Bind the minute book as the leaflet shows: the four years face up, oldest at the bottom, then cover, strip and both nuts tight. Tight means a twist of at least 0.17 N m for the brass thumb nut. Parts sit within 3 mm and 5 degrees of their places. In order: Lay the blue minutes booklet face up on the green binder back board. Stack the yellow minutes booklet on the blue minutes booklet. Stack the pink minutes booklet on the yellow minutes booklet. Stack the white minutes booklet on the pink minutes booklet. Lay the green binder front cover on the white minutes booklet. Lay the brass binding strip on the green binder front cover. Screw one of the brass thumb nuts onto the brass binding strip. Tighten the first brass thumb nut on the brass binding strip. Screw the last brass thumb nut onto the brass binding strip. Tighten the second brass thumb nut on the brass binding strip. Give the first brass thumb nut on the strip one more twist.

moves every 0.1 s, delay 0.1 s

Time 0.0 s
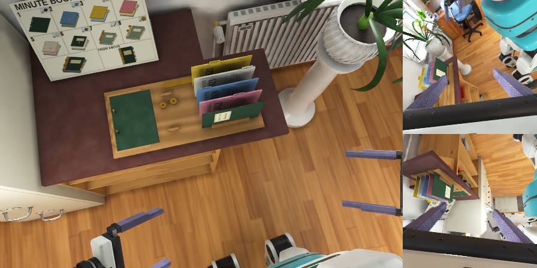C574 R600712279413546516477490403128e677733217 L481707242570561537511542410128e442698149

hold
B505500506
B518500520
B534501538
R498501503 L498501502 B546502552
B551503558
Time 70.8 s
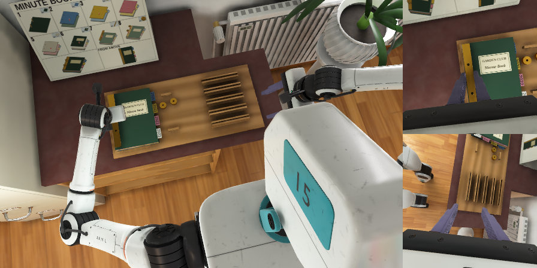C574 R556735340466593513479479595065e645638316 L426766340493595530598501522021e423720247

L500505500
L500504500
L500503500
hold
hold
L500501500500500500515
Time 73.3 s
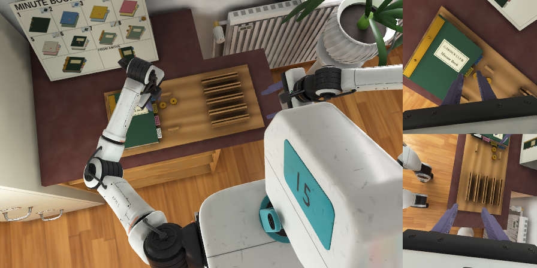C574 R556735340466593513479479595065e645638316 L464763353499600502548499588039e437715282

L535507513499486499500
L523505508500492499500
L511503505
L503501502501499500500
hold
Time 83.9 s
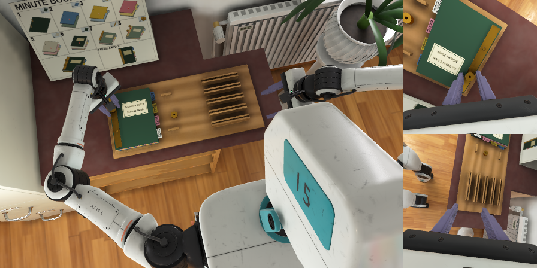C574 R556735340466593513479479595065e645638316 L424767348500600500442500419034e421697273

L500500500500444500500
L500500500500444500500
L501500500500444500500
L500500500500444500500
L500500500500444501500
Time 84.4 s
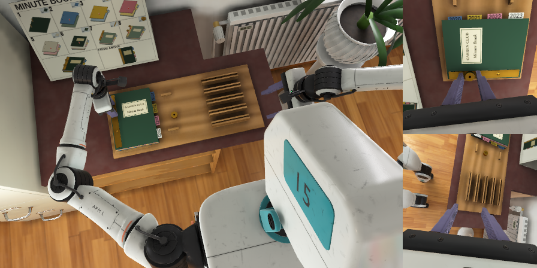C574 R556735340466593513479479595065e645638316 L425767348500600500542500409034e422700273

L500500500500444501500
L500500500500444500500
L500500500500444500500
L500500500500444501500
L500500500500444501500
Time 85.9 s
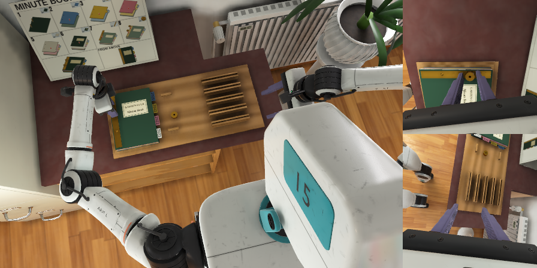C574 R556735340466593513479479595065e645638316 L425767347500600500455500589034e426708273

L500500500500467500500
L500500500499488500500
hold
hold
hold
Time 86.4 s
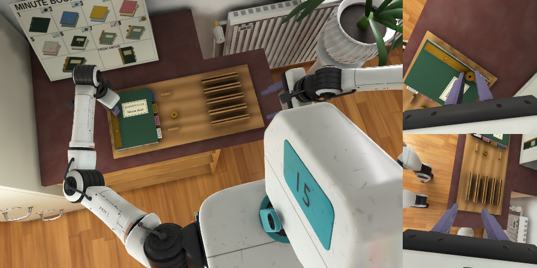C574 R556735340466593513479479595065e645638316 L425767348500600499417500556023e427709273

hold
hold
L500500500501524500500
L500500500501547500500
L500500500500555500500
L500500500500556500500
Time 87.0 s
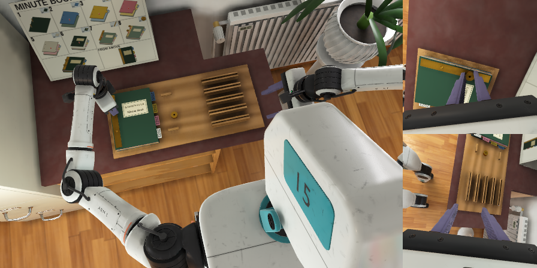C574 R556735340466593513479479595065e645638316 L425767348500600500450500587022e426708273

L500500500500557499500
L500500500500557499500
L500500500500556499500
L500500500500556500500
L500500500500556500500
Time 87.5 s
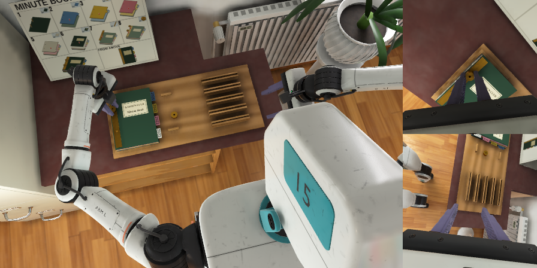C574 R556735340466593513479479595065e645638316 L425767348500600500551500586022e424705273

L500500500500556499500
L500500500500556499500
L500500500500554500500
L500500500500541500500
L500500500500527499500
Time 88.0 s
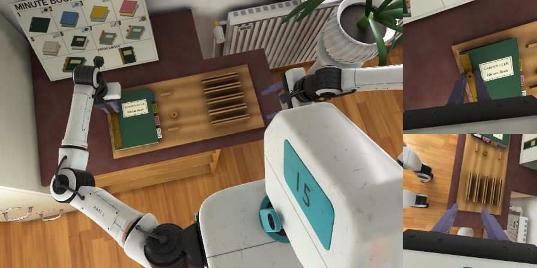C574 R556735340466593513479479595065e645638316 L425767347500600500600500502022e423702272

L500500500500520500500
L500500500500519500500
L500500500500518500500
L500500500500518500500
L500500500499518500500
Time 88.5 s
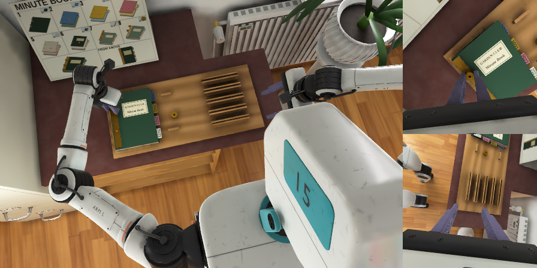C574 R556735340466593513479479595065e645638316 L424767347500600500593500464022e422701272

L500500500499519500500
L500500500500519499500
L500500500500518499500
L500500500500518500500
L500500500500521500500
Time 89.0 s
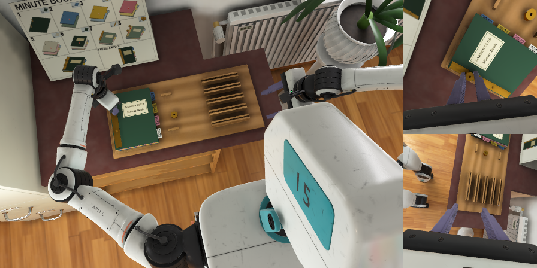C574 R556735340466593513479479595065e645638316 L424767348500600500575500434022e422700272

L500500500500534500500
L500500500500548500500
L500500500500555500500
L500500500499557499500
L500500500499557499500
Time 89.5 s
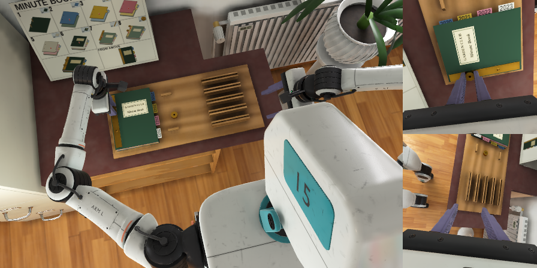C574 R556735340466593513479479595065e645638316 L424767348500600500505500400022e422698272

L500500500500556500500
L500500500500556500500
L500500500500556500500
L500500500500556500500
L500500500500553500512
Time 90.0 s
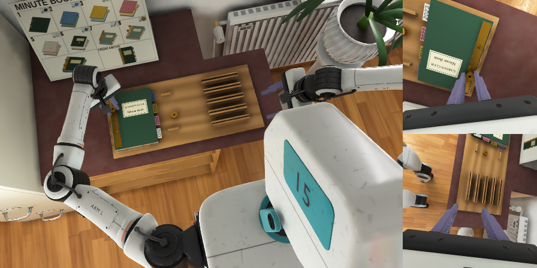C574 R556735340466593513479479595065e645638316 L425767348500600500410500456022e421696273

L500500500500533500500
L500500500500512500500
hold
hold
hold
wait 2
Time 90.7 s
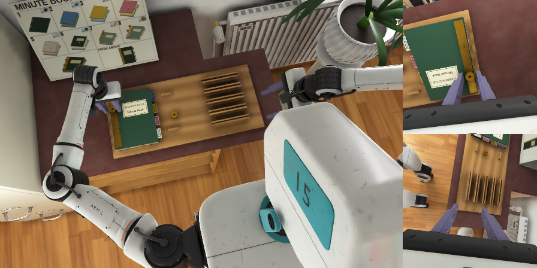C574 R556735340466593513479479595065e645638316 L425767348500600500401500484034e421696273

L500500500500476500500
L500500500500452500500
L500500500500443500500
L500500500500443500500
L500500500500443500500
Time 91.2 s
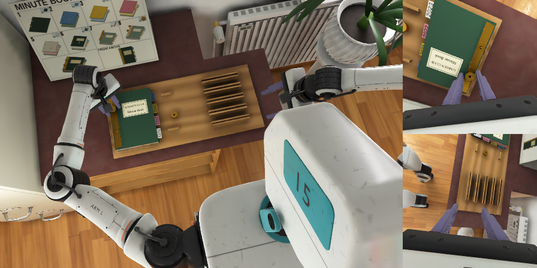C574 R556735340466593513479479595065e645638316 L424767348500600500433500426034e421697273

L500501500500443500500e502507500
L501501500500443500500
L501500500500443500500
L500500500500443501500
L500500500500443501500
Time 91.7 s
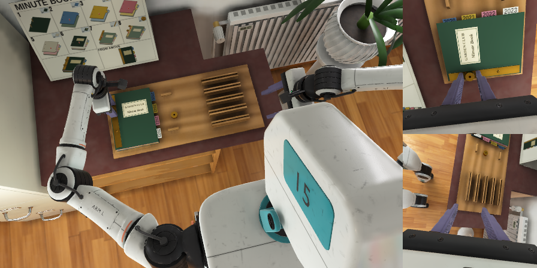C574 R556735340466593513479479595065e645638316 L425767348500600500533500406034e422699273

L500500500500443500500
L500500500500443500500
L500500499500443500500
L500500500500443501500
L500500500500443501500
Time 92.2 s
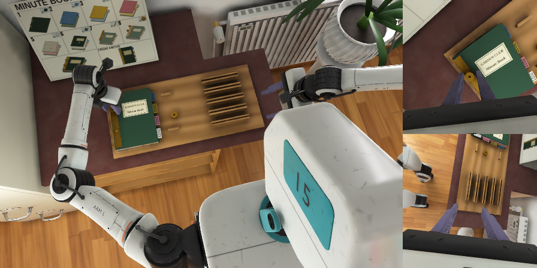C574 R556735340466593513479479595065e645638316 L425767347500600499600500495034e423702273

L500500500500443501500
L500500500500443500500
L500500500500443500500
L500500500500443501500
L500500500500443501500e504509500
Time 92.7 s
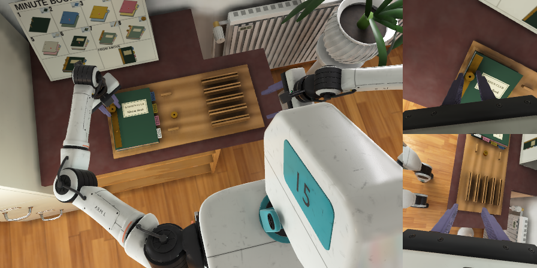C574 R556735340466593513479479595065e645638316 L425767347500600499560500580034e424704273

L500500500500443501500
L500500500500443500500
L500500501500443500500
L500501500500443501500
L500500500500443501500
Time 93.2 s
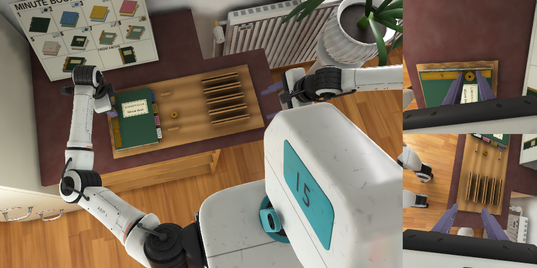C574 R556735340466593513479479595065e645638316 L425768348500600500449500586034e426708273

L500499500500446500466
L500500499500466500500
L500501500
hold
hold
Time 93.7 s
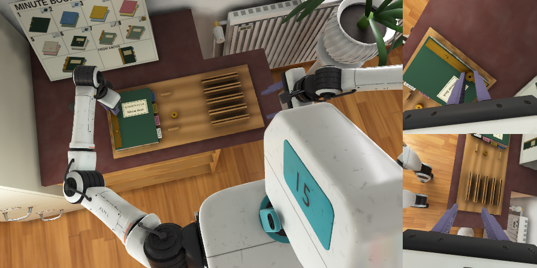C574 R556735340466593513479479595065e645638316 L424767347500600500413500550022e427710273

hold
L500500500500524500500
L500500500500548499500
L500500500499556499500
L501500500500557500500
L501500500500557500500
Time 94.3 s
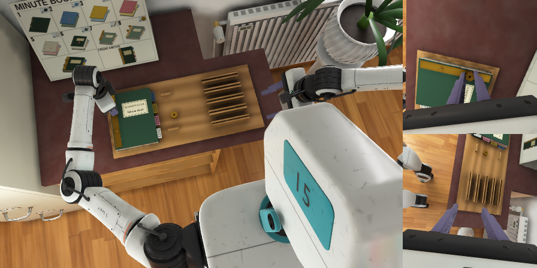C574 R556735340466593513479479595065e645638316 L424768347500600500453500588022e426708273

L501500500500557499500
L501500500500557499500
L501500500500557500500
L500500500500557500500
L500500500499558499500
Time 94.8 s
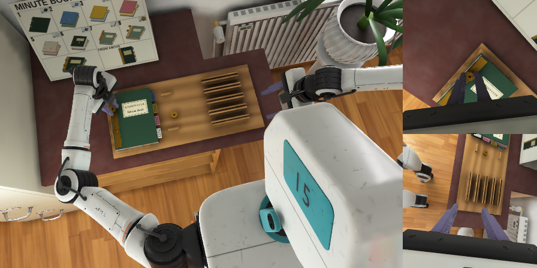C574 R556735340466593513479479595065e645638316 L424768348500600500555500583022e424704272

L500500500499558499500
L500500500500554500500
L500500500500541500500
L500500500500527500500
L500500500500520500500
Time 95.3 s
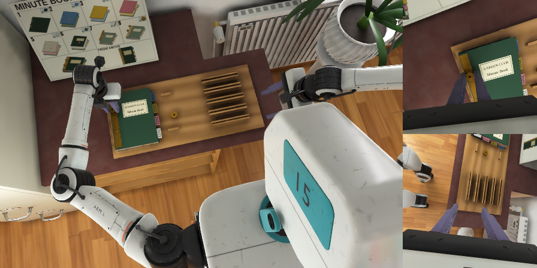C574 R556735340466593513479479595065e645638316 L425768348500600500600500500022e423702273

L500500500500519500500
L500500500500519500500
L500500500500519500500
L500500500500519500500
L500500500500518499500
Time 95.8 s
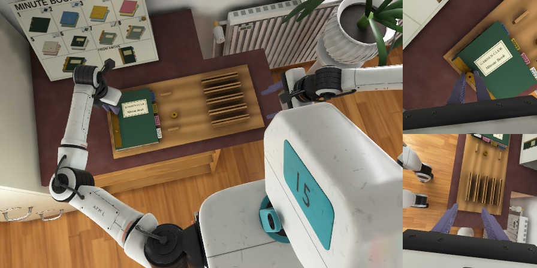C574 R556735340466593513479479595065e645638316 L425768348500600500593500464022e423701273

L500500500500518499500
L500500500500519500500
L500500500500519500500
L500500500500521500500
L500500500500535500500
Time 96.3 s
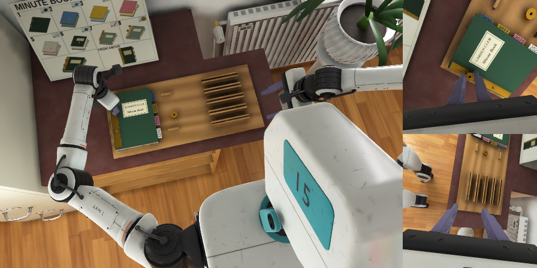C574 R556735340466593513479479595065e645638316 L425768348500600500575500433022e422700272

L500500500500549499500
L500500500499555499500
L500500500499557500500
L500500500500557500500
L500500500500557500500
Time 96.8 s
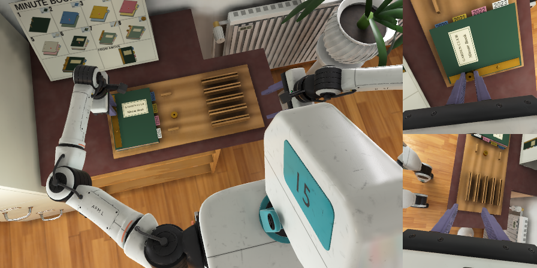C574 R556735340466593513479479595065e645638316 L425768348500600500497500400022e422698273

L500500500500557500500
L500500500500558500500
L500500500499558500500
L500500500499553500512
L500500500500533500500
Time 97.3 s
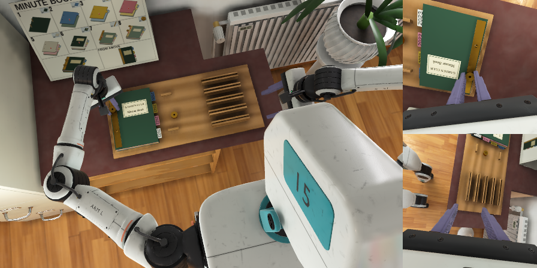C574 R556735340466593513479479595065e645638316 L425768348500600500410500456022e421696273

L500500500500512500500
hold
hold
hold
L500500500500476500500
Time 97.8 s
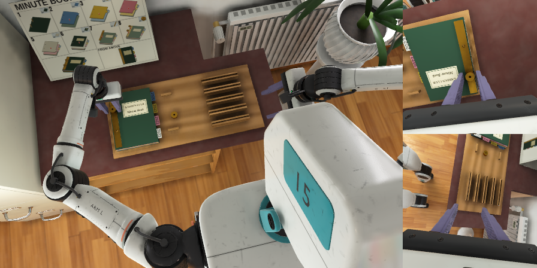C574 R556735340466593513479479595065e645638316 L425768348500600500401500484034e421696273

L500500500500453500500
L500500500500445500500
L500500500500444500500
L500500500500444500500
L500501500500444500500
